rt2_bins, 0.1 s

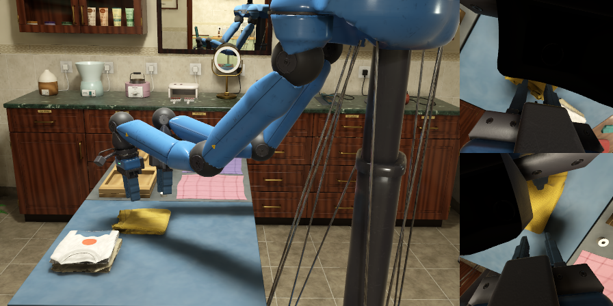R 521 -1 94, -7 18 -98, 74 -65 -17, 34. L 590 78 95, -13 2 -99, -75 65 11, 34. Base. Camera -102 1226 644, 30 -91 -30, -95 -32 2

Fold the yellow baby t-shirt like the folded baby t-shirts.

0 128 127 128 131 129 116 152 131 124 128 130 131 116 154 128 128 128
